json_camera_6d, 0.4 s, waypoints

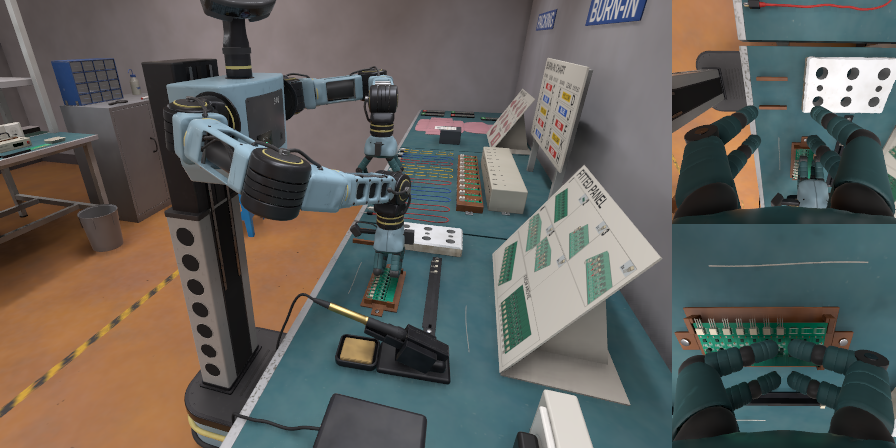R 126 122 886, 5 91 42, 28 -42 86, 7, tips 19 -12 107, 19 11 108, -19 11 108, -19 -11 108. L 118 -109 1022, 1 90 44, 96 12 -26, 54, tips 19 35 131, 19 -35 131, -19 -35 131, -19 35 131. Base. Camera 523, -1 -90 -44
{"right": {"position": [0.126, 0.122, 0.886], "rotation": [-0.957, -0.075, 0.279, 0.285, -0.418, 0.863], "gripper": 0.007, "thumb": [0.019, -0.012, 0.107], "index": [0.019, 0.011, 0.108], "middle": [-0.019, 0.011, 0.108], "ring": [-0.019, -0.011, 0.108]}, "left": {"position": [0.118, -0.109, 1.022], "rotation": [0.286, -0.426, 0.858, 0.958, 0.119, -0.260], "gripper": 0.054, "thumb": [0.019, 0.035, 0.131], "index": [0.019, -0.035, 0.131], "middle": [-0.019, -0.035, 0.131], "ring": [-0.019, 0.035, 0.131]}, "base": [0.000, 0.000, 0.000]}

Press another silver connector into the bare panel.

{"right": {"position": [0.232, 0.110, 0.900], "rotation": [-0.957, -0.075, 0.279, 0.284, -0.418, 0.863], "gripper": 0.012, "thumb": [0.019, -0.014, 0.109], "index": [0.019, 0.013, 0.108], "middle": [-0.019, 0.014, 0.109], "ring": [-0.019, -0.014, 0.109]}, "left": {"position": [0.118, -0.109, 1.022], "rotation": [0.286, -0.427, 0.858, 0.958, 0.119, -0.260], "gripper": 0.054, "thumb": [0.019, 0.035, 0.131], "index": [0.019, -0.035, 0.131], "middle": [-0.019, -0.035, 0.131], "ring": [-0.019, 0.035, 0.131]}, "base": [0.000, 0.000, 0.000]}
